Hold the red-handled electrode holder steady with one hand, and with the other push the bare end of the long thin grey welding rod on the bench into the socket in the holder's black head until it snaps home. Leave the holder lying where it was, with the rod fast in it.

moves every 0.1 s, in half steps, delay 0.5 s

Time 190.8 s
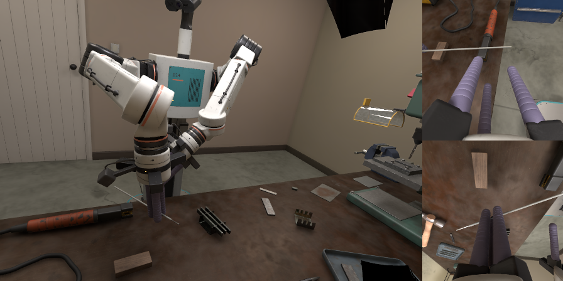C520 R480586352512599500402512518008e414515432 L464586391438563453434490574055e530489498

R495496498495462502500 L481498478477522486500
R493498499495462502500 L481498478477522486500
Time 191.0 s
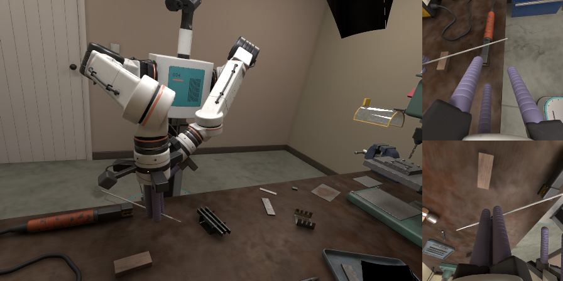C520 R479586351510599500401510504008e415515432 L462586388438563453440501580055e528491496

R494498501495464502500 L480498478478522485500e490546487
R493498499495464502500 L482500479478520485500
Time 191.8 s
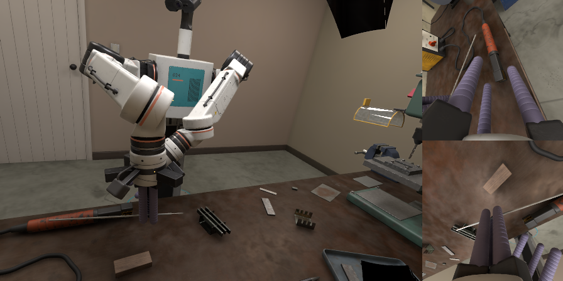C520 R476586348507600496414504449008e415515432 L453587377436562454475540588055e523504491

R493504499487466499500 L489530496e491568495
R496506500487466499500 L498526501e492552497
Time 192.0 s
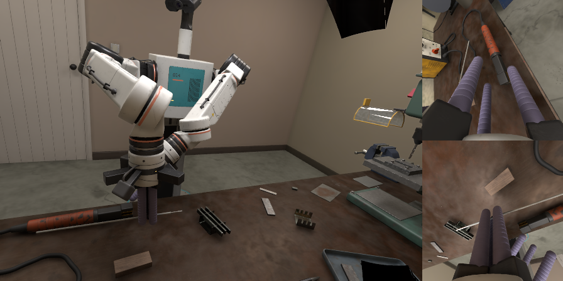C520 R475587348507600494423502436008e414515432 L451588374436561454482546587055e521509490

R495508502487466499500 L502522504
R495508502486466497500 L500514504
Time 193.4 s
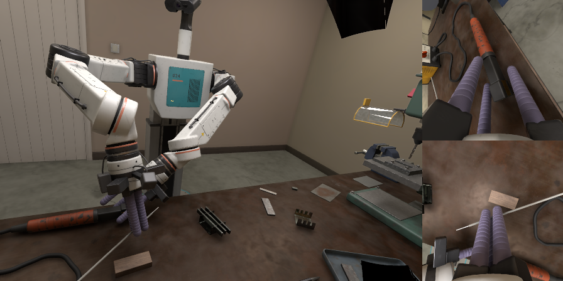C520 R472593346531592477504474403008e387520434 L446602370435561454485548586055e518530488

R501506508494466485500
R500506509495466485500
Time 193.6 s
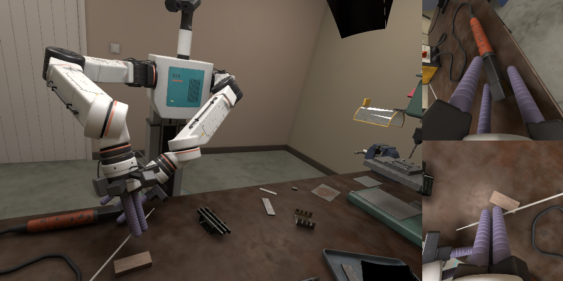C520 R472594346538590477515469406008e383523435 L446602370435561454485548586055e518530488

R500506511495464485500
R503508516496464486500
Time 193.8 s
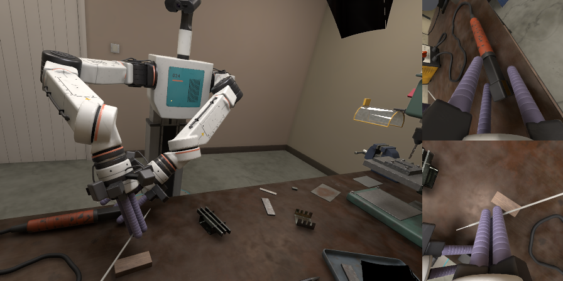C520 R472595347543588479523466409008e381525436 L446602370435561454485548586055e518530488

R503510521497466488500
R501512523499470492500
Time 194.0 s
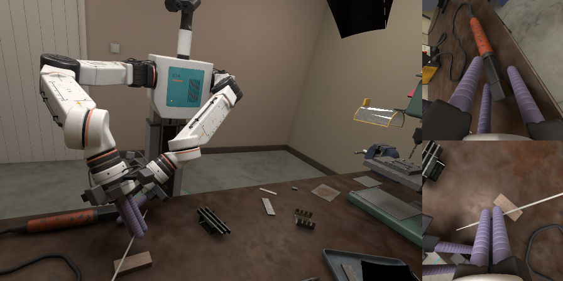C520 R472596347551584483536461415008e380528436 L446602370435561454485548586055e518530488

R502512525498472495500
R503508521498480496500
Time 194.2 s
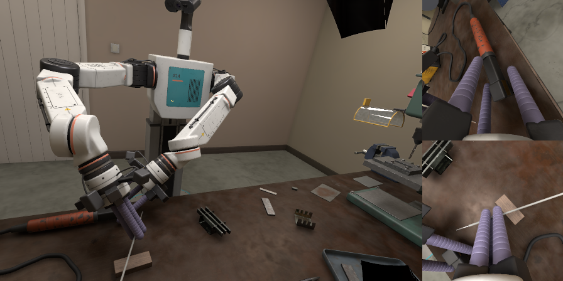C520 R472597348558581489544457421008e380531436 L446602370435561454485548586055e518530488

R502504514499488498500
R502500510500494500500
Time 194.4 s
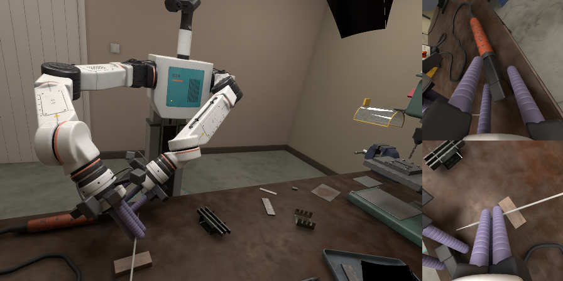C520 R472598349562578494550454427008e381534436 L446602370435561454485548586055e518530488

R501498506500498500500
hold
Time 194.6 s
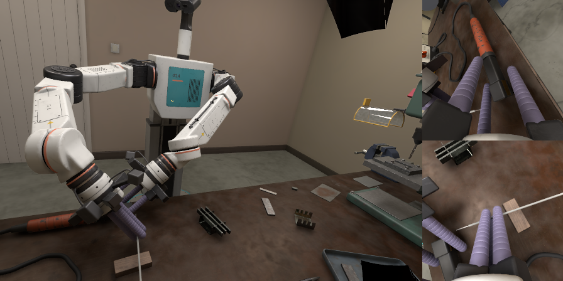C520 R472600351566575503558451435008e383536435 L446602370435561454485548586055e518530488

hold
R499498503 L497498503500500500460e494528501
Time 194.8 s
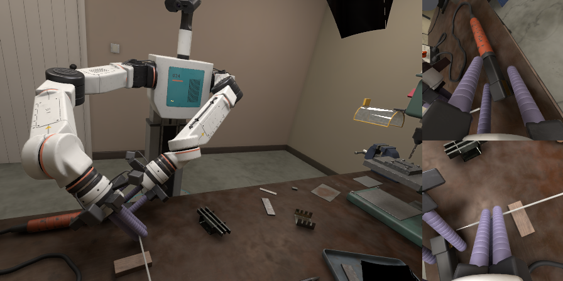C520 R472601353567574507562450440008e385537435 L446602370435561454485548586055e518530488

R495498504 L496496502500500500460e491532500
R492498506 L500498500498500501460
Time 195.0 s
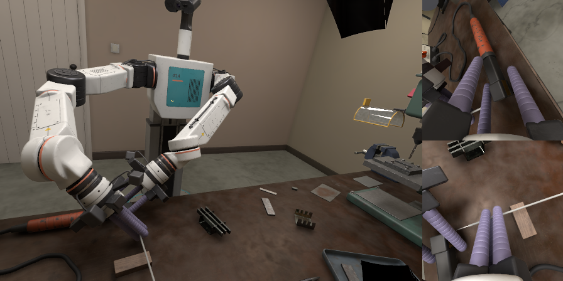C520 R473602354567574510564450442008e385537435 L446602370435561454485548586055e518530488

R487498506 L501498502498500501460
R483498505501498502500 L500496504500500500466
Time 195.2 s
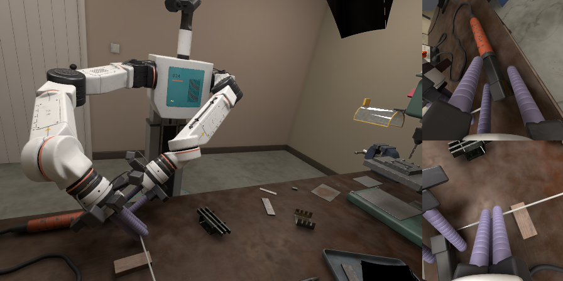C520 R473602354567574510564450442008e385537435 L446602370435561454485548586055e518530488

R483498505 L502496504
hold
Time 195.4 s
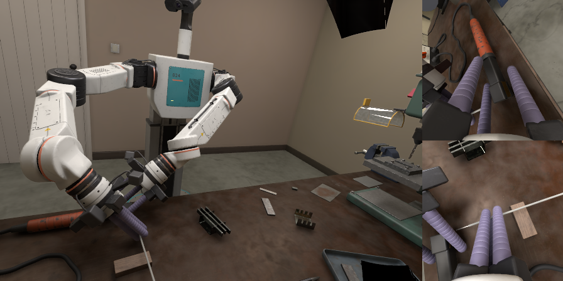C520 R472602354567574510564450442008e385537435 L445602370435561455485548586055e518531488

R498496505
R500496504500500500500
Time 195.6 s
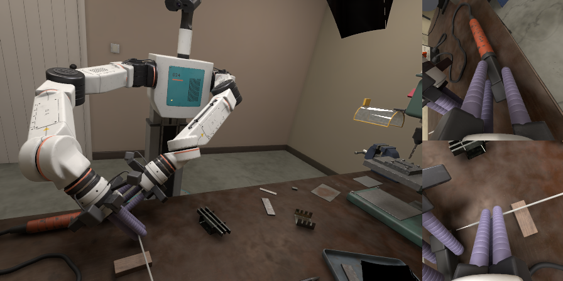C520 R471602354567574510564450442008e385537435 L445602369435561455485548586033e518532488

hold
hold
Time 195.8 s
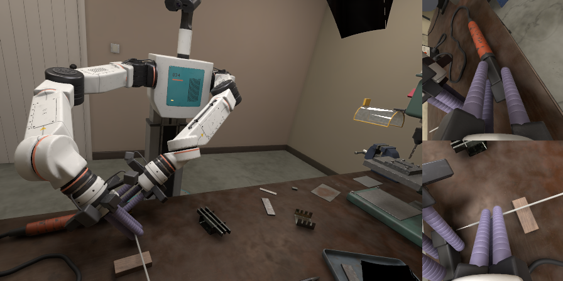C520 R470602354566574510565450442008e384537435 L445602370435561455485548586031e518533488

hold
hold
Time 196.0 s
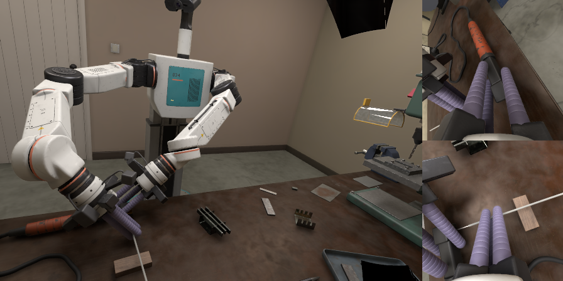C520 R468602355566574511565451442008e383537435 L445602369435561455485548586031e518533488

hold
L503494507
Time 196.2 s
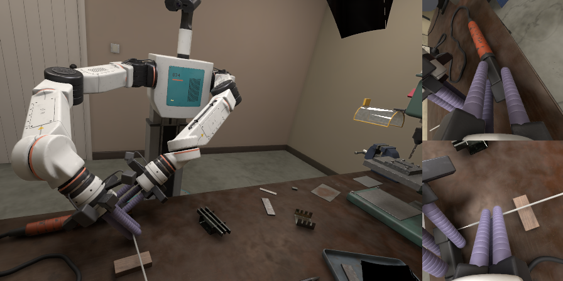C520 R468602355566574511565451442008e383537435 L445602369435561455485548586031e518533488

hold
L502494505
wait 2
R500496504499502498500
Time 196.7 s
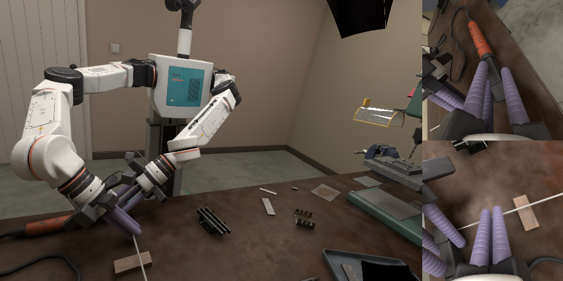C520 R468602355566574511565451442008e383537435 L445602369435561455485548586031e518533488

R498496505
R495496509
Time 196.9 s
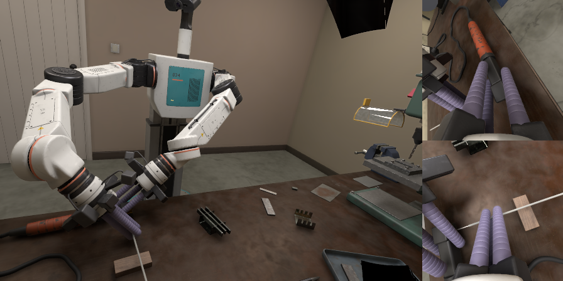C520 R468602355566574511565451442008e383537435 L445602370435562455485548587031e518532488

R496498515498500501500
R496498515
R495498513
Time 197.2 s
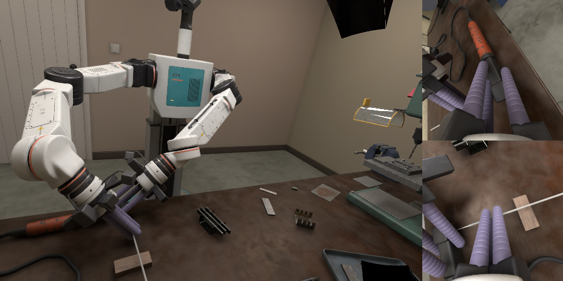C520 R468602355566574511565450442008e383537435 L445602370435562455485548587031e518532488

R495498513
R496498515
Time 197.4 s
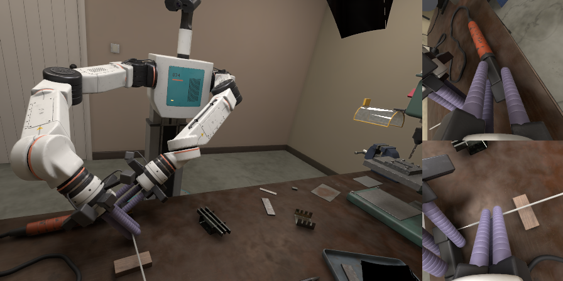C520 R468602355567574510564450442008e382537436 L445602370435561455485548587031e518532488

hold
hold
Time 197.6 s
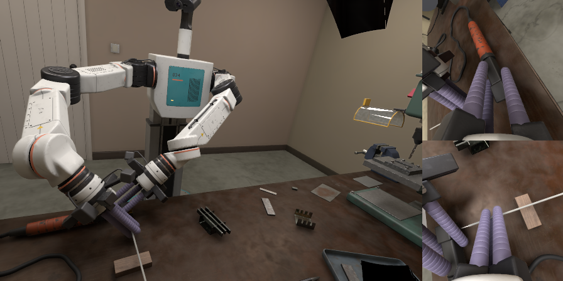C520 R467602356567574510564450442008e380537436 L445602370435562455485548587031e518532488

hold
hold
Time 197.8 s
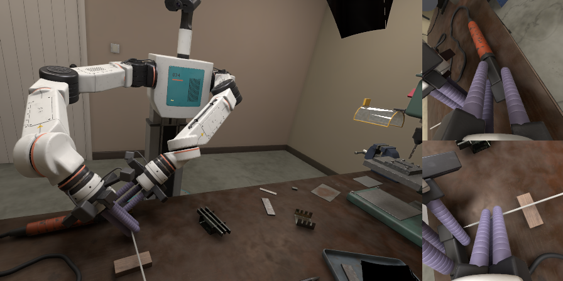C520 R467602357567574510564450442008e379536437 L445602370435562455485548587031e518532488

hold
R502496504
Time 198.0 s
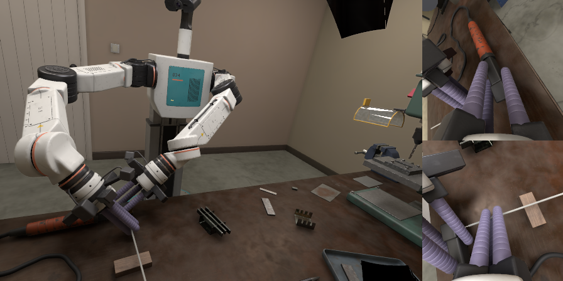C520 R466602358567574510564450442008e377536437 L445602370435562455485548587031e518532488

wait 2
R501496506
hold
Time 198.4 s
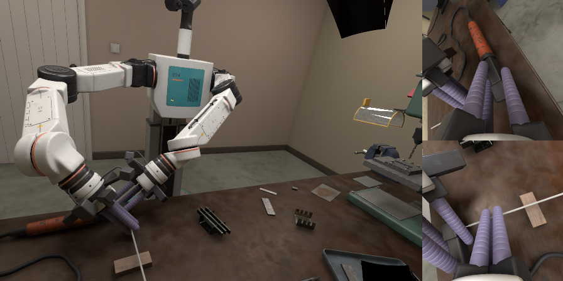C520 R466602358567574510564450442008e377536438 L445602370435562455485548587031e518532488

R498496510
R495498513
R494498516
R493498518 L503496503
R493498518 L504494500
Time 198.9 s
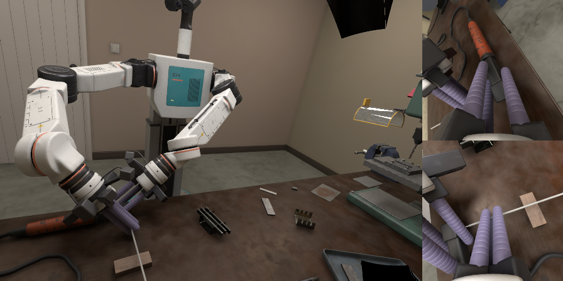C520 R466602358567574510564450442008e377536438 L445602370435562455485548587031e518532488

R493500523
R493502523 L511494495
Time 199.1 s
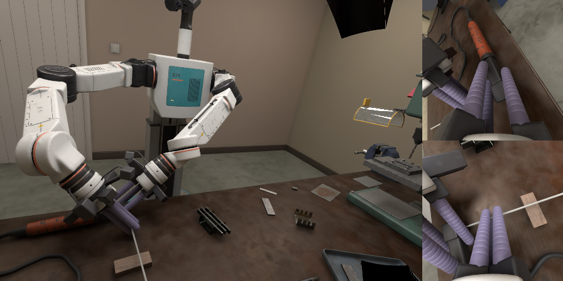C520 R466602359567574510564450442008e376536438 L445602370435562455485548587031e518532488

R494500522
hold
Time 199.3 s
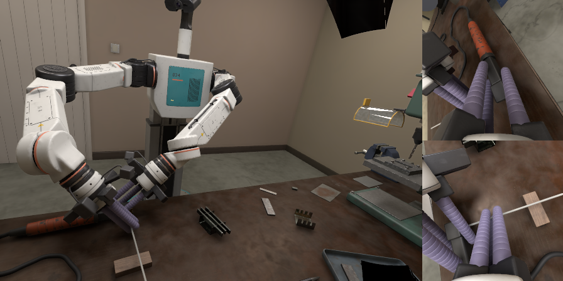C520 R466602360567574510564450442008e374536439 L445602370435562455485548587031e518532488

hold
hold
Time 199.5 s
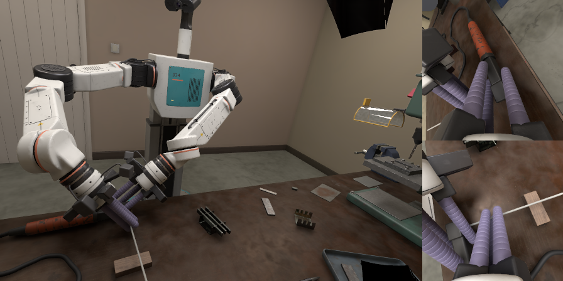C520 R465602361567574508564448443008e372536439 L445602370435561455485547587031e518532488

hold
R500498515
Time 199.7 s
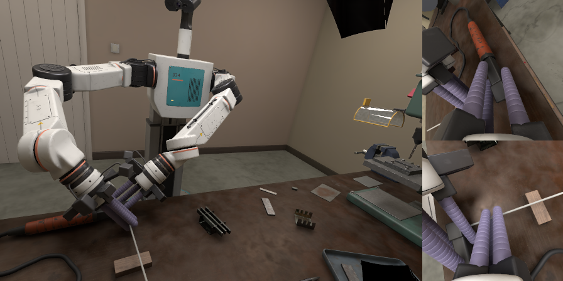C520 R464602361567574508564448443008e371536440 L444602371435561455484547587031e518532488

R501498513
R502498510 L515494494
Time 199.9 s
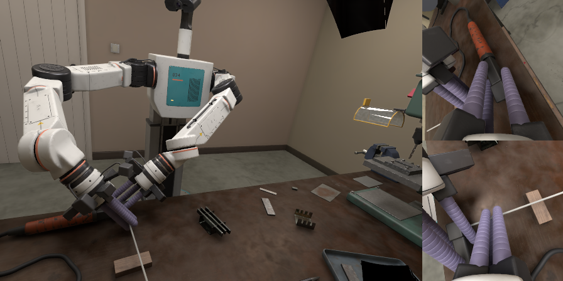C520 R464602362567574508564448443008e371536440 L444602371435561455484547587031e519532488

R503498507 L511494495
R503498503 L510494498
R504496500
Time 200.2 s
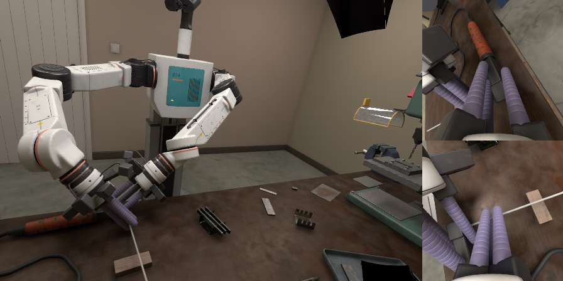C520 R464602362567574508564448443008e371536440 L444602371435561455484547587031e518532488

R503496497 L505494502
R503498497 L502494504
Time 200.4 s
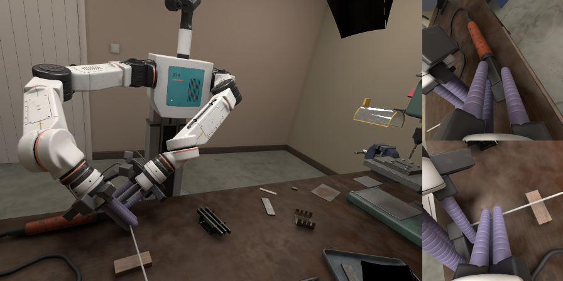C520 R464602361567574508564448443008e371536440 L444602370435562456485547587031e518532488

R501498497
hold
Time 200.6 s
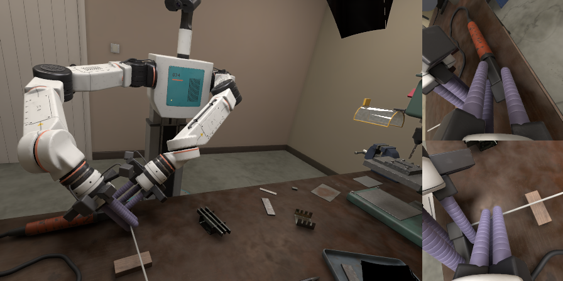C520 R465602361567574508564448443008e372536439 L445602370435562456485547587031e518532488

hold
R500498500500502500522
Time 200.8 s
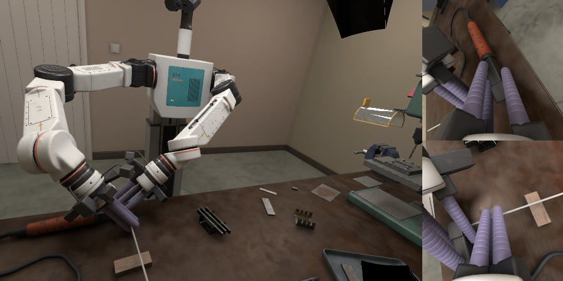C520 R465602361567574510564449443008e373536439 L446602370435562456485547587031e518533488

hold
hold
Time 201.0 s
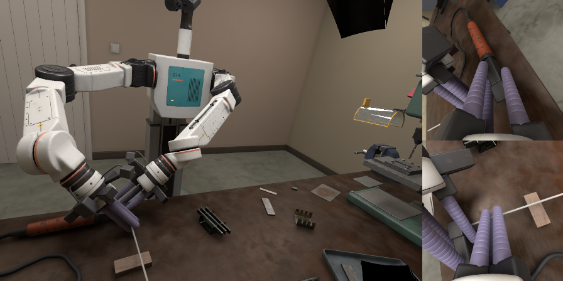C520 R466602360567574510564449443008e374536439 L446602369435562456486547587031e518533488

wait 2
R501496502
hold
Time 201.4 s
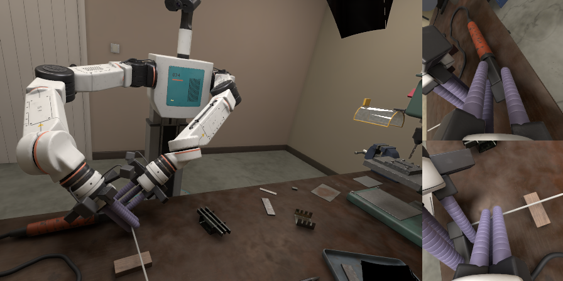C520 R466602360567574510564449443008e374536438 L446602369435562456486547587031e518533488

hold
R498494505
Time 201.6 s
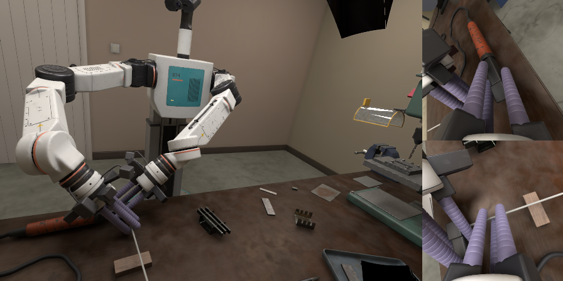C520 R466602360567573510564449442019e375536438 L445602370435562455486548587031e518532488

R493488503 L501494506501500502500
R483476501 L495492509502504504500e487532501
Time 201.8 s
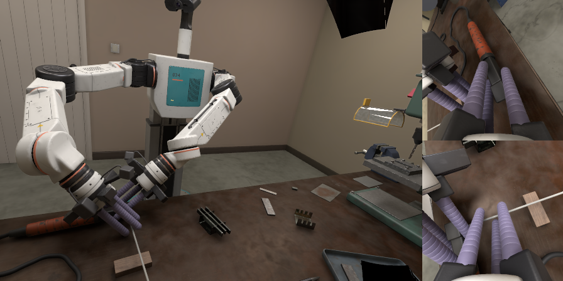C520 R466602360567574510564449442030e375536438 L445602370435562455485548587031e518532488

R474464496 L494492507504504505500e485550506
R468456492 L501496506504502505500e484556503
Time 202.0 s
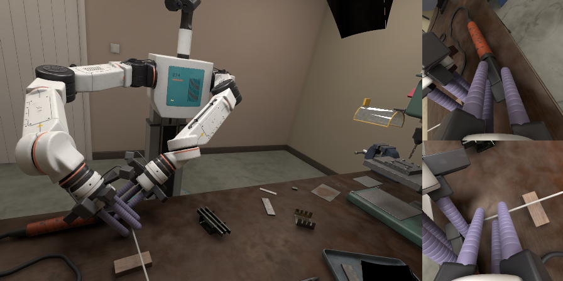C520 R466602359567574510564449442030e375536438 L445602370435562455485548587031e518532488

R465452489 L505496507502502504500e484550503
R467456488 L505496507501502502500e481542506
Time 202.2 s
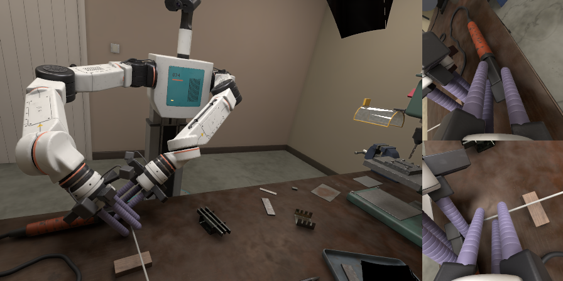C520 R465602360567574510564449442030e375536438 L445602370435562455485548587031e518532488

R475464493 L504496509501502502500e483534505
R484476498 L502496510e486526504
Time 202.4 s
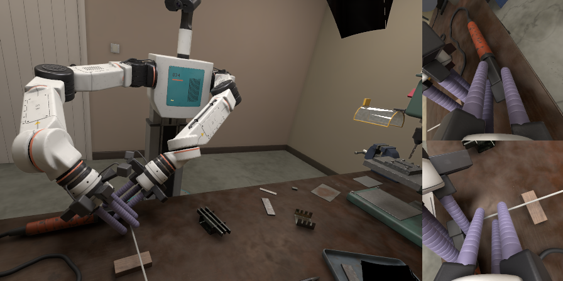C520 R464600359567574510564449442030e373535439 L445602370434562457486547587031e518534488

L504494509501500502500e486514504
hold
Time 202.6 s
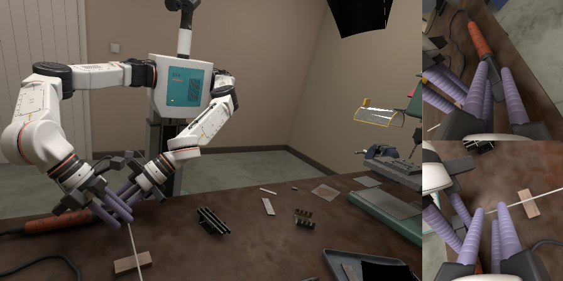C520 R460596358567574509564449442030e372534439 L444602370433562459487544589031e517539488

R502498504
hold
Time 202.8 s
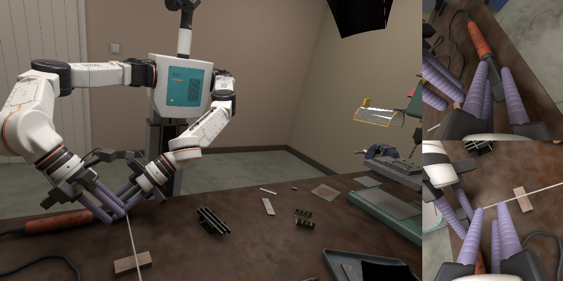C520 R456591356567574509564449442030e371532440 L445602370433562460487543589031e516543489

L501494506498500501510
hold
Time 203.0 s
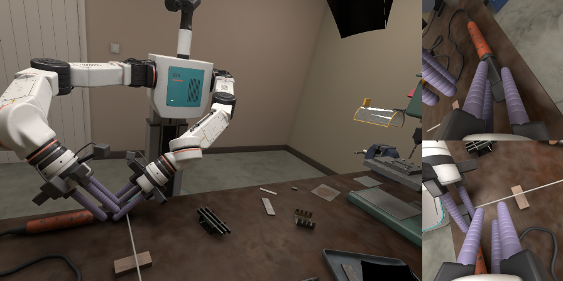C520 R454589356567574509564449442030e371531440 L445602370432562461487543589031e516546489

hold
hold
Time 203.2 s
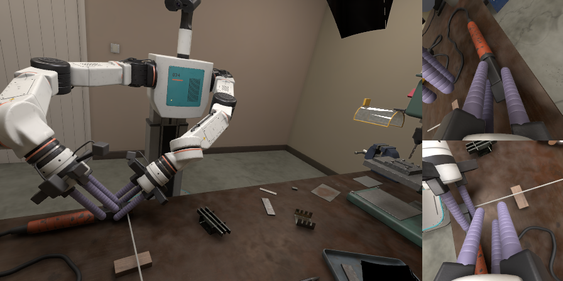C520 R454588356567574510564449442030e371531440 L445602370432562461487542590031e516546489

hold
hold
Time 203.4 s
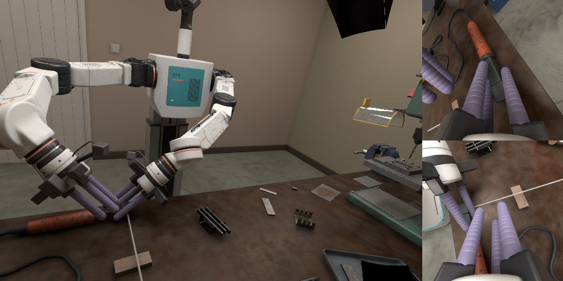C520 R454588355567574510564449442030e371531440 L445602370432562461487542590031e516546489

L501494508
L505490511
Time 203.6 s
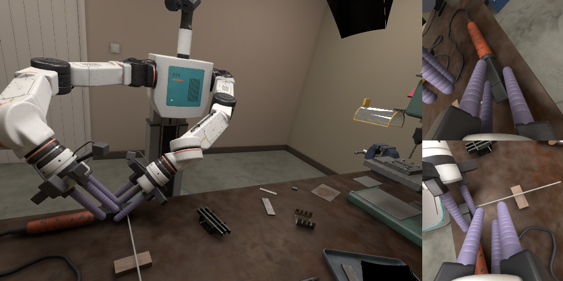C520 R454588355567574510564449442030e371531440 L445602370432562461487543590041e516546489

L509482511
L514470511
L518460516
